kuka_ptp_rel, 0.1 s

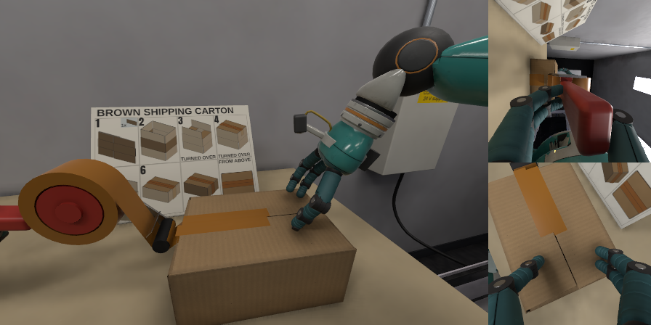R joints 60 51 -49 102 -102 71 -112, 485 -93 124, 15 43 -89, 97 -22 6, 77, tips 0 -47 146, 12 46 146, -12 47 147. L joints 39 80 -78 78 28 78 -142, 408 339 143, 36 -93 9, -3 9 100, 17, tips 0 17 145, 12 -16 147, -12 -17 146. Torso joints 484. Base. Head 0 20. Camera 201 0 300, 94 0 -34, 0 -100 0

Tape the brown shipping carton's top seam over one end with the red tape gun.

R: GRIP(82.8)
L: PTP_REL {A1 0.04, A2 -0.26, A3 0.15, A4 0.49, A5 -0.03, A6 -0.75, A7 -0.20}
L: GRIP(1.7)
